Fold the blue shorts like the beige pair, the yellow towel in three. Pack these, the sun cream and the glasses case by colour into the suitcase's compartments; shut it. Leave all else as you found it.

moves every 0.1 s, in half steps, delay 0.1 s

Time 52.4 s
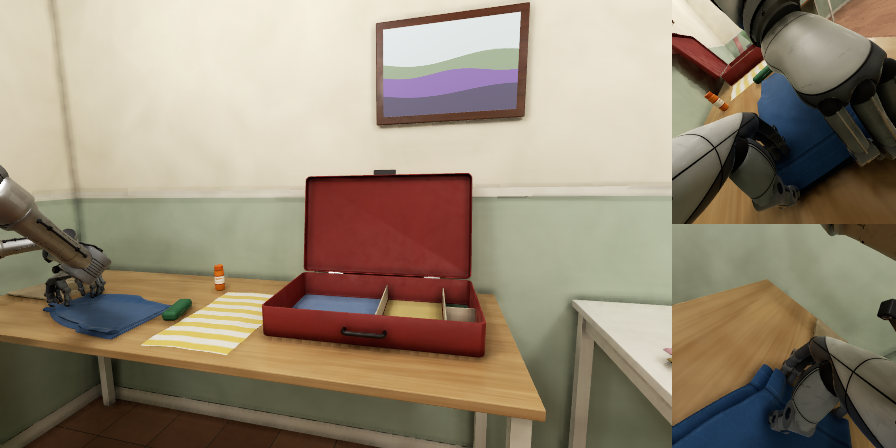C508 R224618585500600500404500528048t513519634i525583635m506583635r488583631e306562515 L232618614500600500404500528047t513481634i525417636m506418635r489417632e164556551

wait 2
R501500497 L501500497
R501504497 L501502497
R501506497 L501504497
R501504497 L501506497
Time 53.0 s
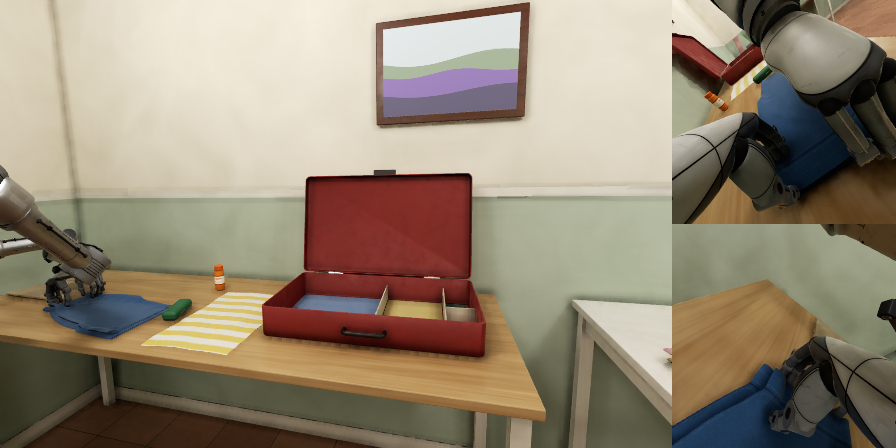C508 R224618585500600500404500528048t513519634i525583635m506583635r488583631e306562514 L232618614500600500404500528047t513481634i525417636m506418635r489417632e164556551

R501504497 L501506497
R501504497 L501506497
R502506499 Lm500499501
hold
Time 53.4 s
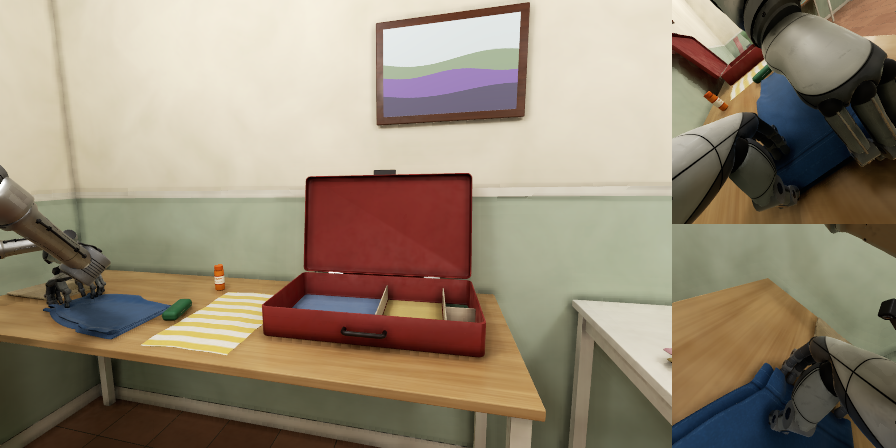C508 R224619585500600500404500528048t513519634i525583635m506582635r488583631e306562514 L232619614500600500404500528047t513481634i525418635m506418635r489417632e165556551

L501506497
Rt500501501
R503506496 Lm500498501
Rm500501500 Li500499500r500500499
R504506498
hold
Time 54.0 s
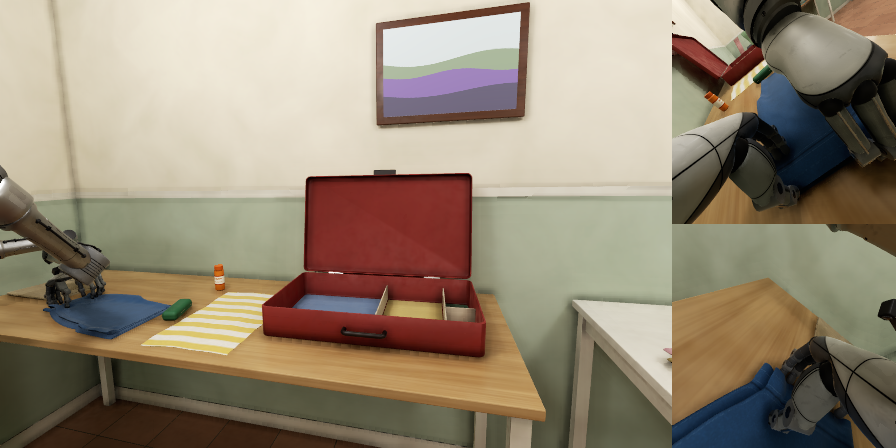C508 R224619585501600500404500528048t513519634i525583635m506583635r488583631e305562514 L232619614501600500404501528046t513481634i525418635m506418635r489417631e165556551

Lm500497501
Rt500501500
Lr500500501
hold
Rt500503500i500498500m500498500r500498500 Lt500498500i500501500m500500501r500501501
Rt501506500i500495500m500495500r500495500 Lt501495500i500504500m500504500r500504500
R503504496 Lt501495500i500505500m500504500r500505500
Ri500495500m500495500r500495500 Lt501495500m500505500r500505500
R501506497t501506500i500495500m500495500r500495500 Lt501496500i500505500m500504500r500505500
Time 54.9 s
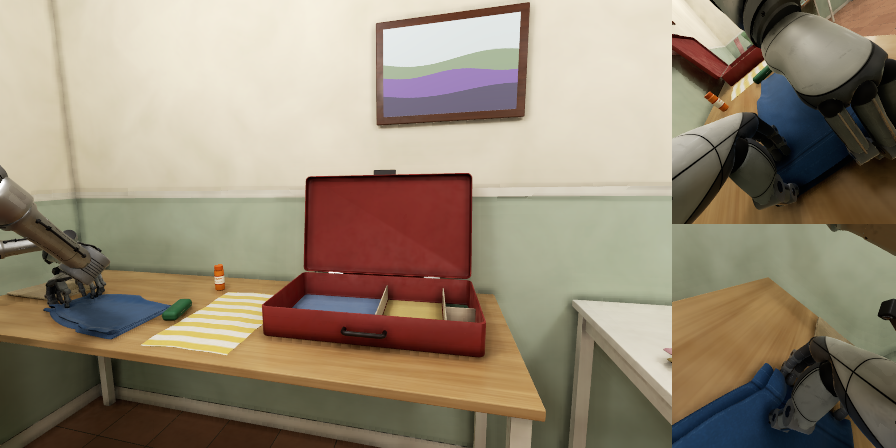C508 R224619585501600500404501528044t513520635i525580635m506580635r488580631e305562515 L233619614501600500404501528042t514478634i525419635m507420635r489419631e165556551

Ri500495500m500495500r500495500 Lt501496500i500505500m500504500r500505500
Rt500502499i500495500m500495500r500495500 Lt501496500i500505500m500504500r500505500
Ri500495500m500495500r500495500 Lt501496500i500505500m500504500r500505500
Ri500495500m500495500r500495500 Lt501495500i500506500m500504501r500506500
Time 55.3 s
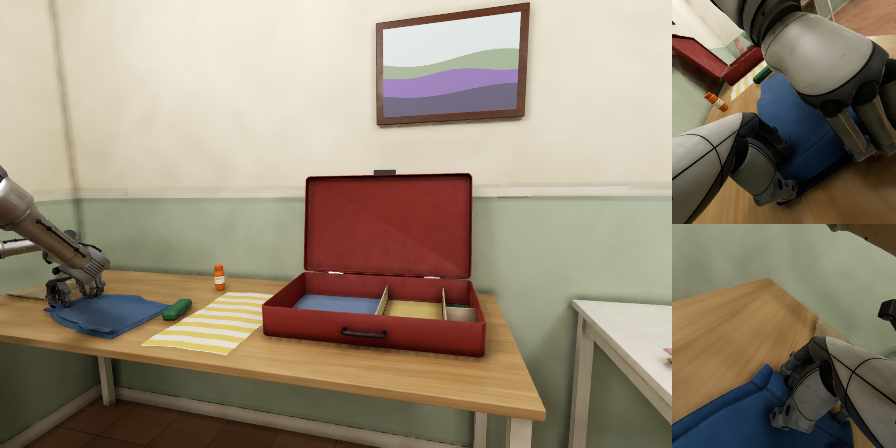C508 R224619585501600500404501528036t514521635i525574635m506574636r489573631e305562515 L233619614501600500404501528033t515473634i525423636m507424635r489425632e165556551

R501504497t500501500i500495500m500494500r500495500 L496508497t501495500i500506500m500504501r500506500
Ri500494500m500494500r500495500 Lt501495500i500507500m500505500r500506499
Ri500494500m500494500r500495500 L496508497t501495500i500505500m500506500r500506500
R502506499i500494500m500494500r500495500 Lt501495500i500502499m500506500r500506500
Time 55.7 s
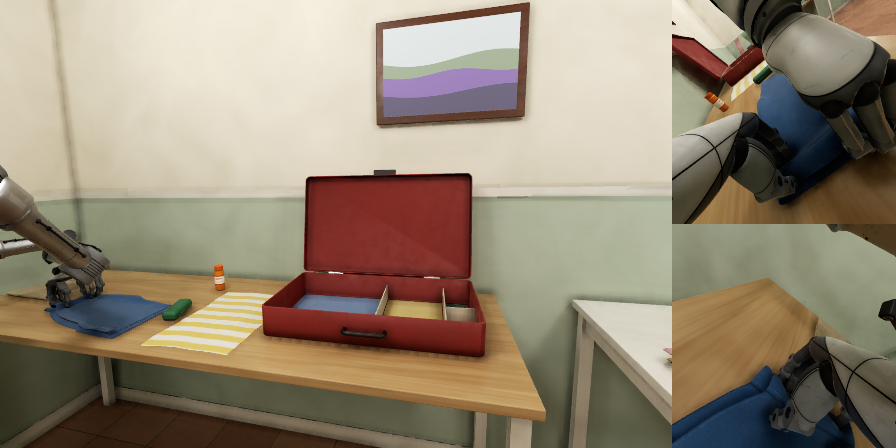C508 R224619585500600500404500528031t514520634i525568636m506568636r489567632e305562514 L233619614501600500404501528025t515468635i525427636m507427636r489432632e165556551

Ri500493499m500494499r500494500 L496506497t501494500m500506500r500505500
Ri500493499m500494499r500494500 Lt501494499m500501499r500506500
Ri500494500m500494500r500494500 Lt501493499r500506500
Ri500495500m500495500r500494500 L497508499t501493499r500506500
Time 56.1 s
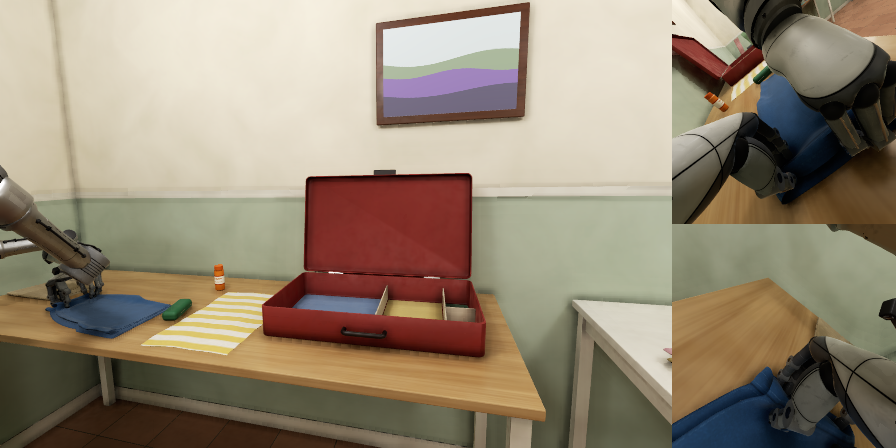C508 R224619585500600500404500528024t513520634i525560635m506561635r489561632e305562515 L233619614501600500404501528020t516464635i525428635m507429636r489439632e165556551

Ri499494500m500494500r500494499 Lr500507499
Ri499494499m500494499r500494499 Lt501495500m499500500r500507499
Rt501506500m500497499 Lt501495500i499501500r500506499
Rt502521497i498492497m500496498 Lt501493498i499505499m500502500r500490499
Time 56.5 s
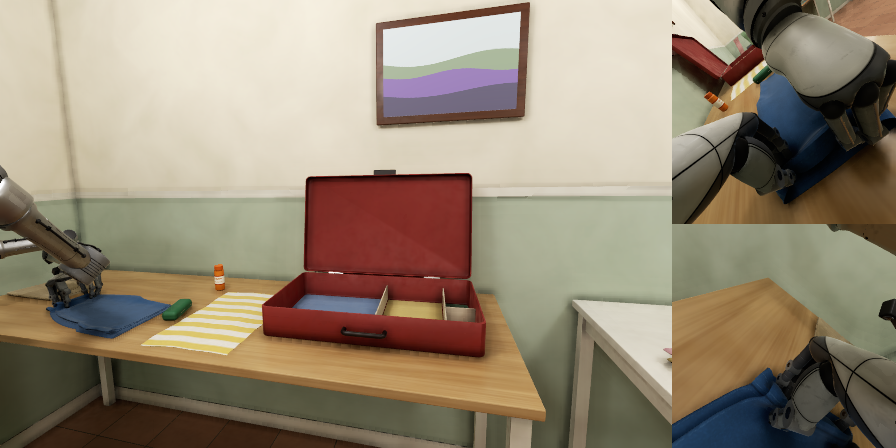C508 R224619585500600500404500528018t513520634i525554636m506555636r488554631e305562515 L233619614501600500404500528017t517461635i525427636m507428635r488444632e165556551

Rt504535491i496486494m499492496 L499506498t502478491i498513496m500507498r500489499
Rt505544484i495480490m499488494 L499506498t504466483i498521493m500512496
R501506497t504537485i496481490 Lt504468482i498520493m499512496
Rt504537485m500489495 Lt503472485
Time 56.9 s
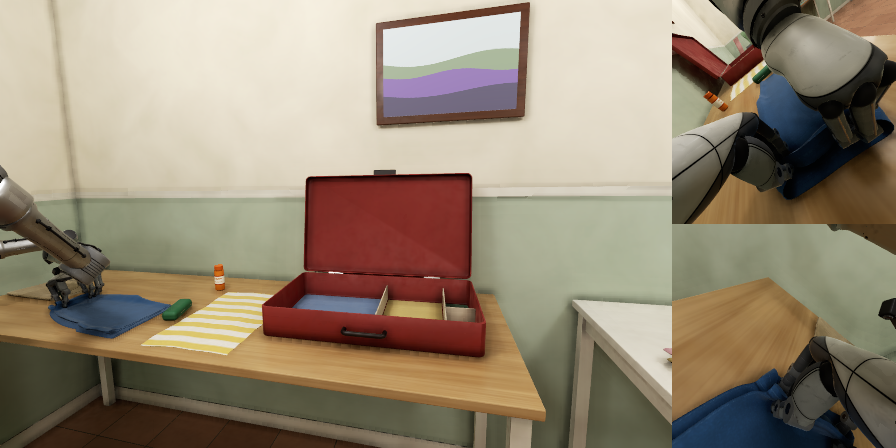C508 R224620585501600500404500528003t515531633i520549634m505551634r489552631e305562515 L233619614500600500404500528003t519451632i524432634m507432634r488436631e165556551

Rt504537485 Lt503473485
Rt504538484m501489494 Lt503473485
Rt505538484i494483491 Lt503473484
Rt505539484 Lt503473484
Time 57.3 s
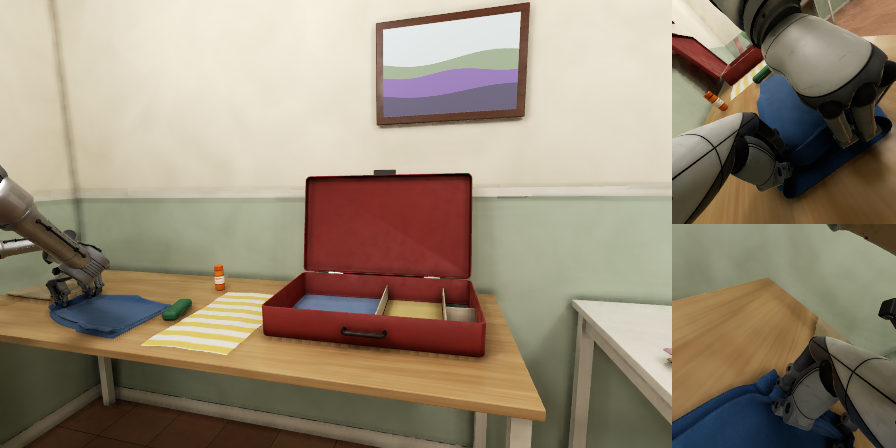C508 R224620585500600500404500528002t515531633i524548634m506551635r489552631e305562515 L233619614500600500404500528002t519450632i525432635m506432634r488435631e165556551

Rt505538484 Lt503473484
Rt505538484 Lt503473485
Rt505538484 L501506497t503473485
Rt505538484 Lt503473485r500501500
Rt505538484 Lt503473485
Rt505538484 Lt503473485
Rt505538484 Lt503473485
Rt505538484 Lt503473484
Rt505538484 Lt503473484
Rt505538484 Lt503473485
Rt505538484 Lt503473485
Rt505538484 Lt503473485
Rt505538484 Lt503473485
Rt505538484 Lt503473485
Rt505538484 L499504498t503473485
R501500497t505538484 L499500498t503473485
R501492497t505538484 L499492498t503473485
R501484497t505538484 L501484497t503473485
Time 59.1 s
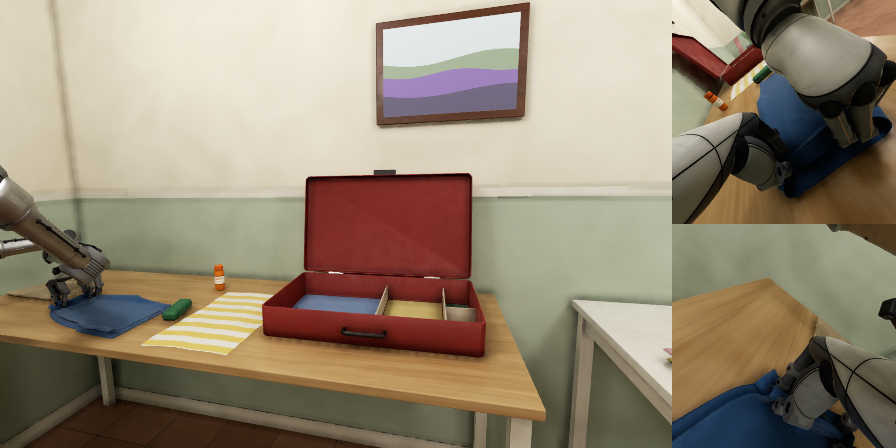C508 R224619585500600500404500528001t516532634i525549634m505551635r489552631e305562515 L232619614500600500404500528001t519449632i525432635m506432634r488436631e165556551

R502474495t505538484 L501476497t503473485m500509497
R502470495t505538484 L500472496t503473485
R500470496t505538484 L500472496t503473485
R499476498t505538484 L501476497t503473485i497520493m500510496
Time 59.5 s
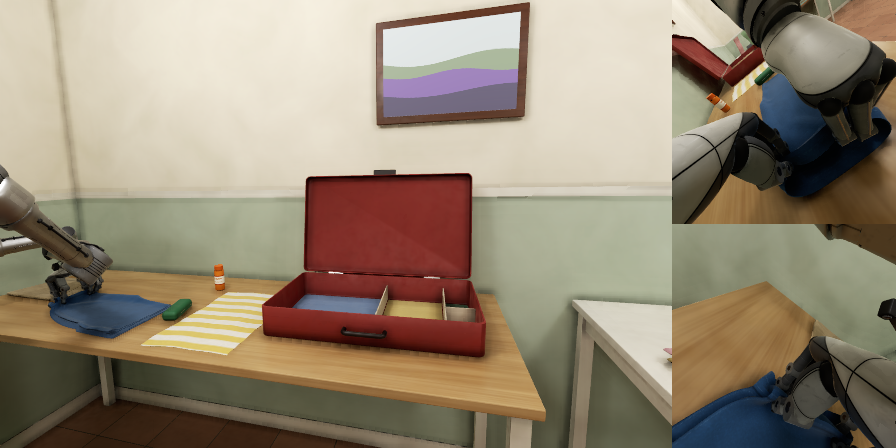C508 R224615585500600500404500528001t516533634i525549634m504551635r489552631e307562515 L232614614500600500404500528001t519449632i525432635m506432635r488436631e163555551

R499480498499500503500t505538484 L502482499t503473485
Rt505538483 L502488499t503473484
Rt505538483 L501494497t503472484
Rt505538483 Lt503472484r500501500
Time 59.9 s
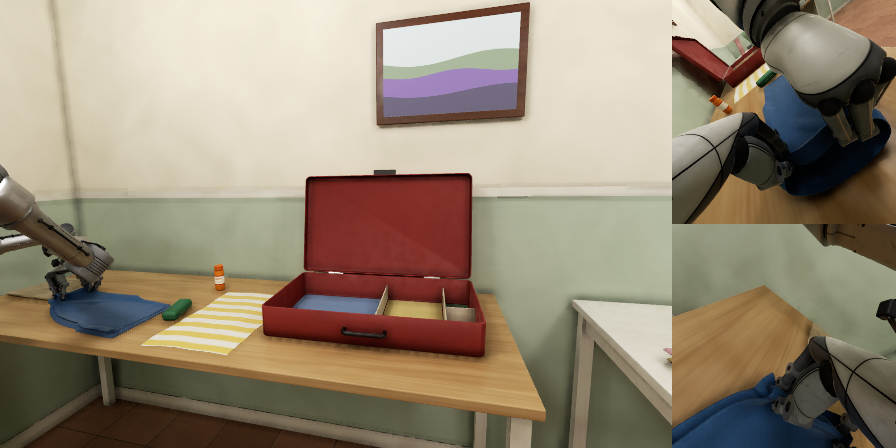C508 R224612585499600500404499528001t516533634i525549634m504551635r489552631e308561515 L232612614500600500404500528001t519449632i524432635m506433635r488436631e162555551

Rt505538483 Lt503472484
R499498498t505538483 L499498498t503472484
R489498501t505538483 L487498502t503472484
R475496504t505538483 L474496506t503472484
R463494507501500497500t505538483 L463496507t503472484
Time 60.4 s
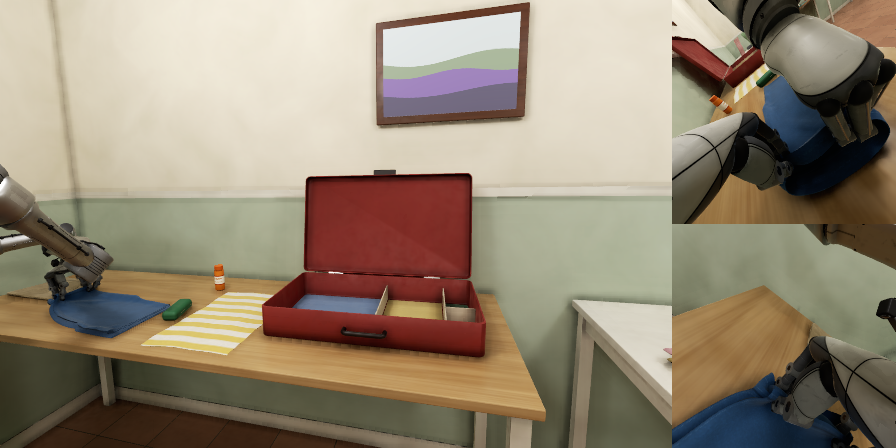C508 R223612586499600500404499528001t516533634i525549634m504551635r489552631e307560516 L231612614500600500404500528001t519449632i524432635m506433635r488437631e162554551

R462494508t505538483 L462494508t503472484
R461490506t505538483 L463492507500502500500t503472484
R465488506t505538483e471476519 L468488507t503472484
R473486504t505538483e482472522 L476486505t503472484
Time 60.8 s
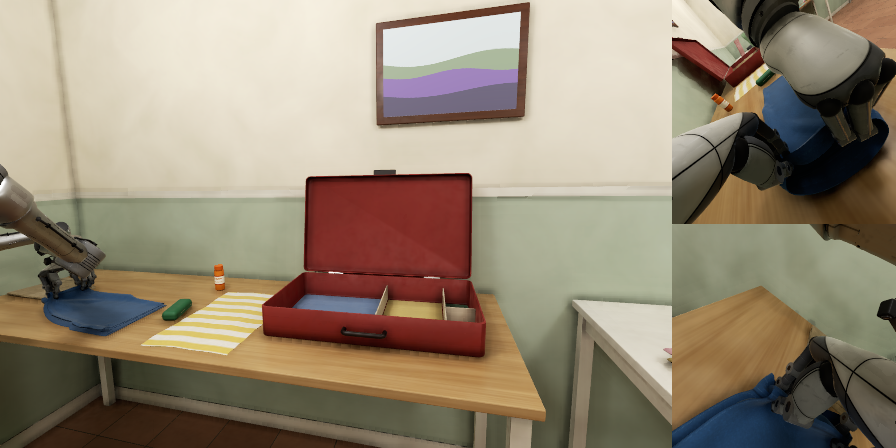C508 R214611588500600500404500528001t516533634i525549634m504551635r489552631e299558519 L223611616500600500404500529001t519449632i524432635m506433635r488437631e158553551

R486482503t505538483e492476520 L484482504t503472484
R499476498t505538483e504484513 L497476499t503472484
R511468495t505538483 L509468496t503472484
R524460490t505538483 L522460491t503472484
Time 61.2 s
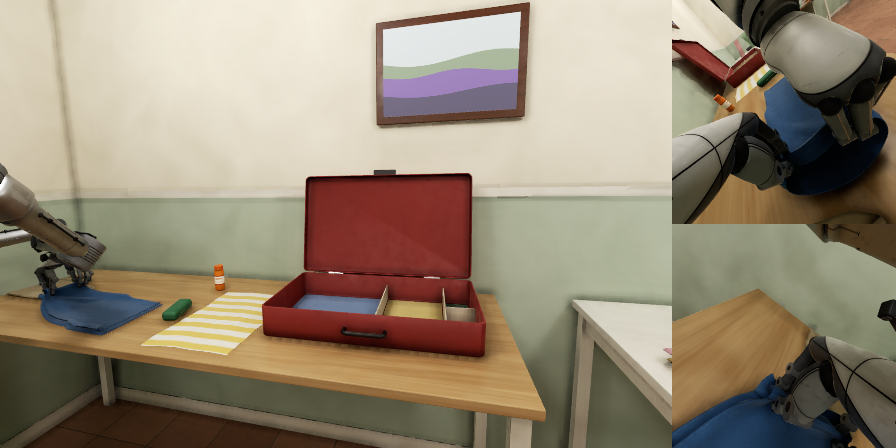C508 R212608589500600500404500528001t516533634i525549634m504551635r489552631e298554522 L220608617500600500404500529001t519449632i524432635m506433635r488437631e156551552

R532450488t505538483 L532450488t503472484
R538446487t505538483 L540446487t503472484
R542446486t505538483 L544444485t503472484
R546450484t505538483 L547448486t503472484
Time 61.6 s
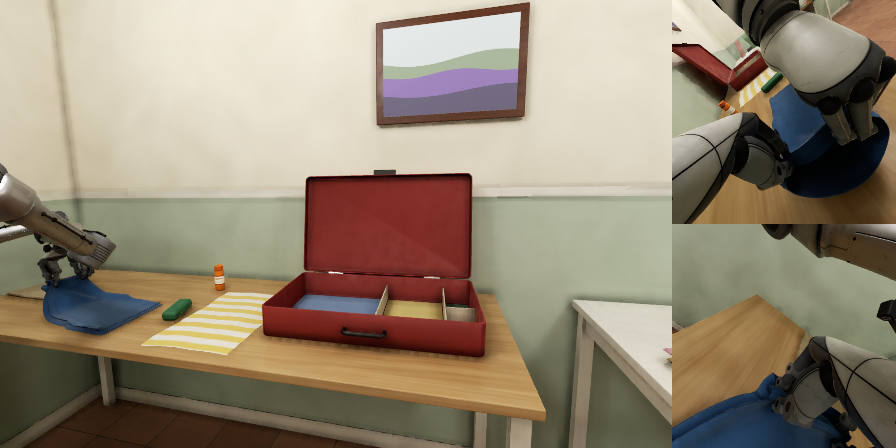C508 R218597587500600501404500528001t516533634i525549634m504551635r489552631e306552522 L227597615500600500404500529000t519449632i524432635m506433635r488437631e156550553

R547452486t505538483 L545454487t503472484
R547458486t505538483 L546458484t503472484
R548460485t505538483 L547458483t503472484
R549462482t505538483 L550460484t503472484
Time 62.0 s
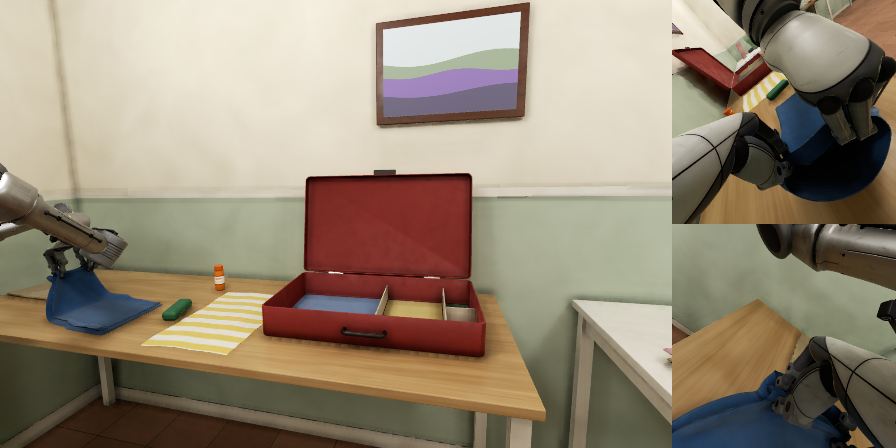C508 R228588584500600501404500528001t516533634i525549634m504551635r489552631e316551522 L236588613500600500404500529000t519449632i524431635m506433635r488437631e159548555

R552464483t505538483 L552464483t503472484
R552468483t505538483 L554468482t503472484
R552472483t505538483 L552472483t503472484
R552476483t505538483 L552474483t503472484
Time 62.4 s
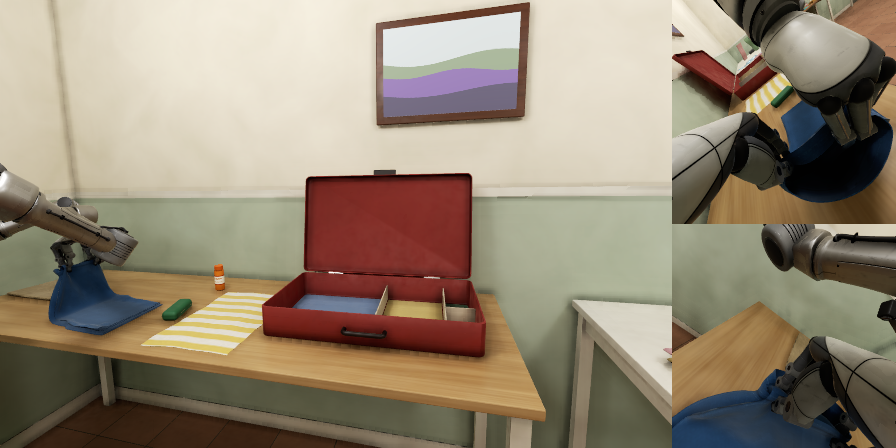C508 R238581581500600501404500528001t516533634i525549634m504551635r489552631e326549520 L246582610500600500404500529000t519449632i524431635m506433635r488437631e164546558

R550478484t505538483 L550478484t503472484
R548480485t505538483 L548482485t503472484
R547482486t505538483 L548484485t503472484
R547486486t505538483 L547484486t503472484
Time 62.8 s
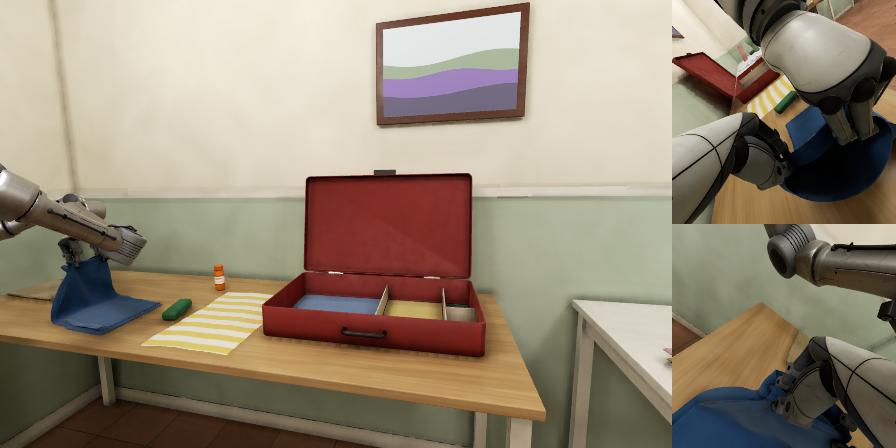C508 R248577578500600501404500528001t516533634i525549634m504551635r489552631e335548517 L256578607500600500404500529000t519449632i524431635m506433635r488437631e170545559

R544488485t505538483 L544488485t503472484
R539490485t505538483 L540488487t503472484
R538490486t505538483 L536490487t503472484
R534492487t505538483 L534492487t503472484
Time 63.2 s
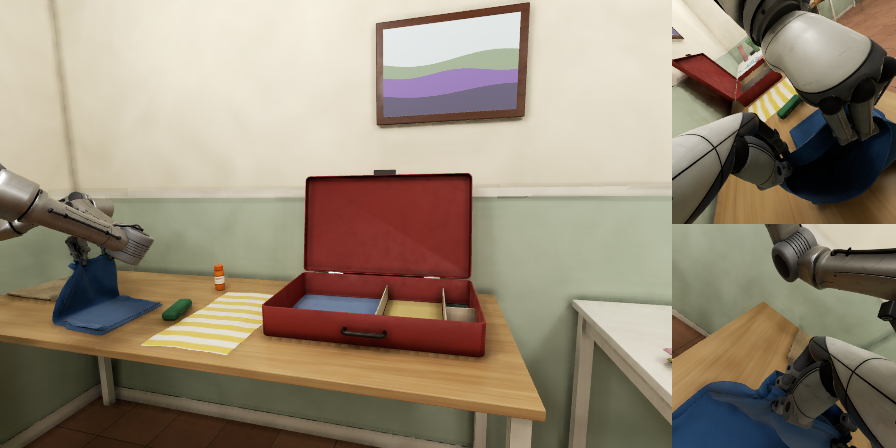C508 R257575576500600501404500528001t516533634i525549634m504551635r489552631e342547513 L265575604500600500404500529000t519449632i524431635m506433635r488437631e176545561

R530494489t505538483 L530494489t503472484
R527496491t505538483 L528494488t503472484
R522496491499500498500t505538483 L522494491t503472484
R513496494t505538483 L513496494t503472484
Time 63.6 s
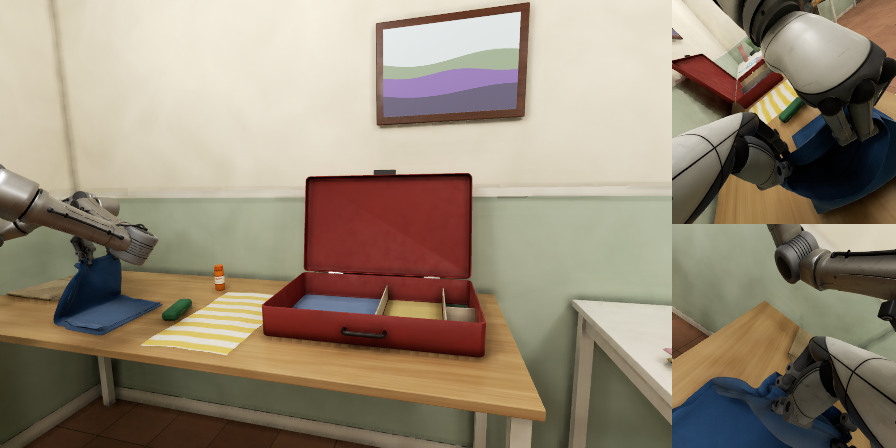C508 R263575574500600500404500528001t516533634i525549634m504551635r489551631e347546510 L271575602500600500404500529000t519449632i524431635m506433635r488437631e181544561

Rt505538483 Lt503472484
Rt505538483 Lt503472484
Rt505538483 Lt503472484
Rt505538483 Lt503472484
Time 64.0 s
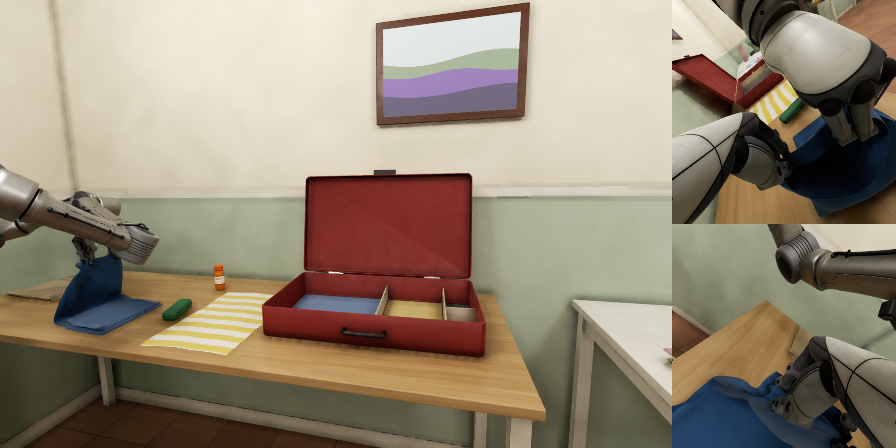C508 R264574574500600500404500528001t516533634i525549634m504551635r489551631e348546509 L272575602500600500404500529000t519449632i524431635m506433635r488437631e182544561

Rt505538483 Lt503472484
Rt505538483 Lt503472484
Rt505538483 Lt503472484
Rt505538483 Lt503472484
Rt505538483 Lt503472484
Rt505538483 Lt503472484
Rt505538483 Lt503472484
R504500496t505538483 L503500496t503472484
R514502493t505538483 L513502494t503472484
R524504490t505538483 L524504490t503472484
R530504489t505538483 L532504488t503472484
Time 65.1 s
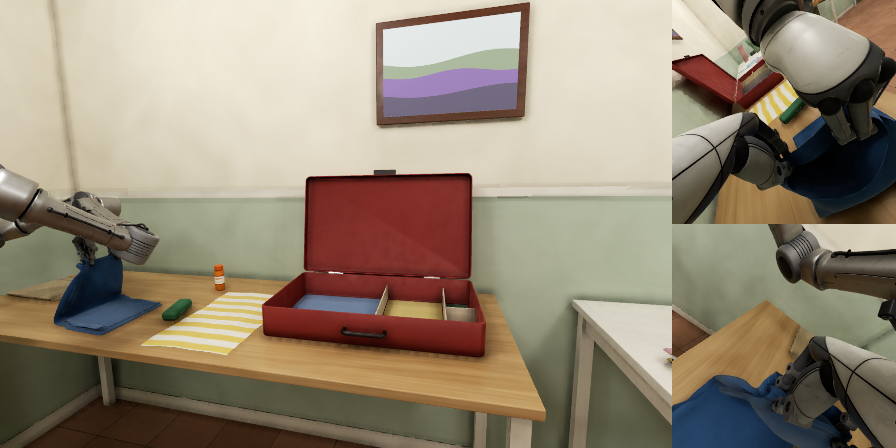C508 R265575573501600500404501528001t516533634i525549634m504551635r489551631e349546509 L273575602500600500404500529000t519449632i524431635m506433635r488437631e183544561

R536508487t505538483 L536508487t503472484
R539512485501500502500t505538483 L538510486500498500500t503472484
R540514487t505538483 L540514487t503472484
R545516487t505538483 L542516486t503472484
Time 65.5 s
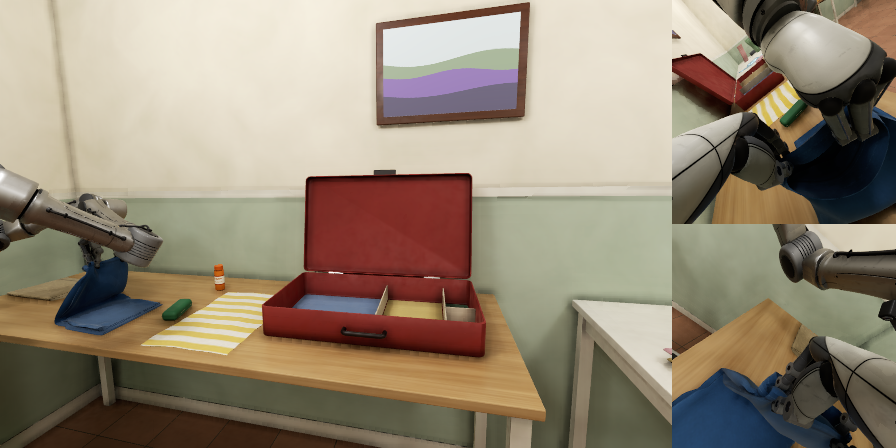C508 R272577571500600500404500528001t516533634i525549634m504551635r489551631e354547504 L281577600500600500404500528000t519449632i524431635m506433635r488437631e188545561

R544520485t505538483 L546520484502500499500t503472484
R546524484t505538483 L546524484t503472484
R546528484t505538483 L546528484t503472484
R544532485t505538483 L544530485t503472484
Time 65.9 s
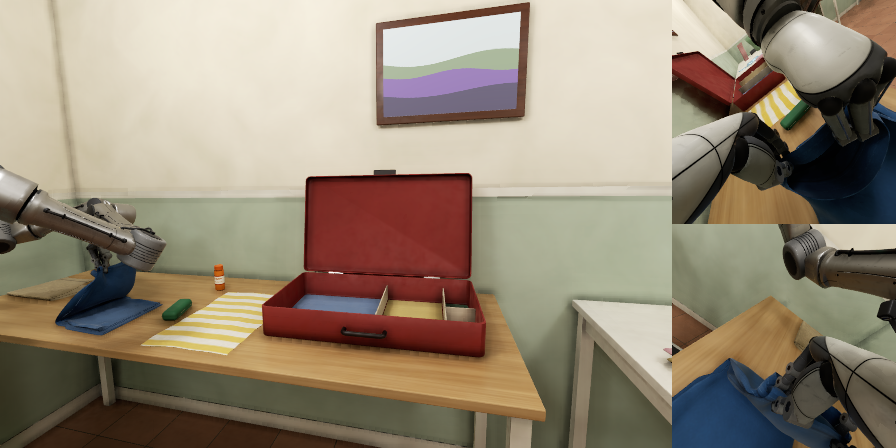C508 R282581568500600501404500528001t516533634i525549634m504551635r489551631e360548497 L290581597500600500404500528000t519449632i524431635m506433635r488437631e195546559

R542536486t505538483 L542534486t503472484
R540540487t505538483 L540540487t503472484
R538544487t505538483 L538544487t503472484
R537546488t505538483 L534544487t503472484
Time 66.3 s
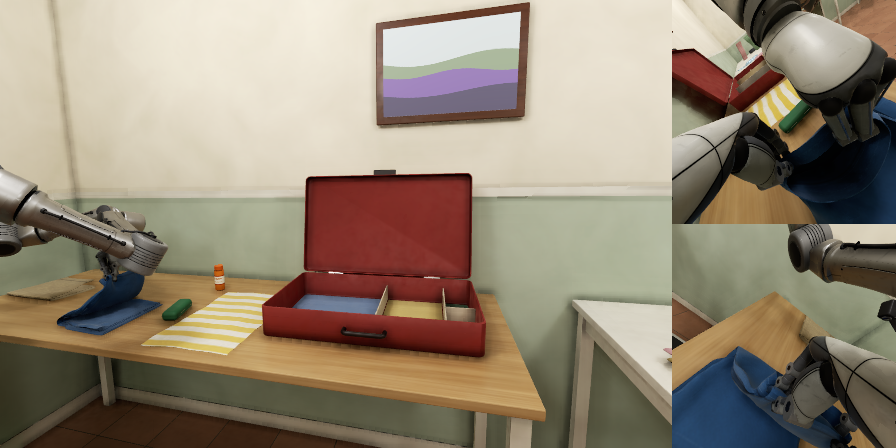C508 R291589566500600501404499528001t516533634i525549634m504551635r489551631e364549489 L299589594500600500404500528000t519449632i524431635m506433635r488437631e204548557

R532546488t505538483 L530544489t503472484
R526544489t505538483 L526544489t503472484
R521542492t505538483 L522542491t503472484
R517540494t505538483 L518540491t503472484
